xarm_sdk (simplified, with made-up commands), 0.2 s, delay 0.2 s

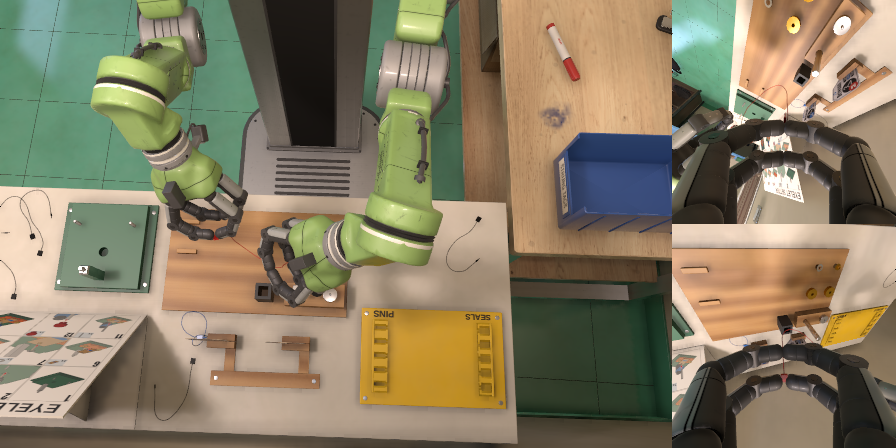R 398 -92 183, 44 29 -85, -6 95 29, 0, tips 18 -7 130, 18 6 130, -18 9 131, -18 -10 131. L 460 3 220, 4 -59 -80, 88 40 -26, 0, tips 18 7 130, 18 -6 131, -18 -6 130, -18 6 130. Base. Camera 595 89 976, -26 -1 -97, -3 100 0
right.set_servo_cartesian([398.3, -91.6, 182.6, 160.9, 25.7, 174.9])
right.set_gripper_position(0)
right.move_thumb(18.4, -7.3, 129.9)
right.move_index(18.4, 5.7, 130.2)
right.move_middle(-18.4, 9.1, 131.0)
right.move_ring(-18.4, -9.6, 131.0)
left.set_servo_cartesian([460.5, 2.7, 220.3, -162.3, 32.6, 124.5])
left.set_gripper_position(0)
left.move_thumb(18.4, 6.5, 130.4)
left.move_index(18.4, -6.4, 130.8)
left.move_middle(-18.4, -5.8, 130.1)
left.move_ring(-18.4, 5.7, 130.1)
base.move(0.0, 0.0, 0.0)

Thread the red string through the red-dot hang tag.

right.set_servo_cartesian([410.7, -91.3, 177.0, 161.9, 21.4, 174.8])
right.move_thumb(18.4, -5.7, 129.6)
right.move_index(18.4, 3.4, 128.8)
right.move_middle(-18.4, 4.2, 128.6)
right.move_ring(-18.4, -4.7, 128.6)
left.set_servo_cartesian([492.9, -20.3, 217.0, -149.7, 27.1, 142.0])
left.move_thumb(18.4, 0.5, 126.4)
left.move_index(18.4, 4.0, 124.2)
left.move_middle(-18.4, 3.7, 124.6)
left.move_ring(-18.4, -3.7, 124.6)
